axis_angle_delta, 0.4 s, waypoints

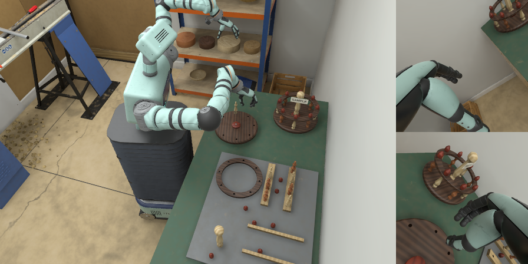R 506 -38 1037, 0 0 -100, 100 -4 0, 26, tips 13 20 105, 20 59 106, 5 59 105. L 401 370 1147, 0 0 -100, -100 0 0, 81, tips 13 10 103, 18 -89 104, 3 -90 105. Base. Camera 452 -1070 2014, -12 65 -75, 99 10 -8

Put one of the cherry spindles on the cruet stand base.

right position: 9.3 -13.4 0.8; rotation: 0.00 -0.03 -1.00 14.1; thumb: 0.0 -0.1 0.0; middle: 0.0 0.0 0.0
left position: 0.0 -0.1 0.0
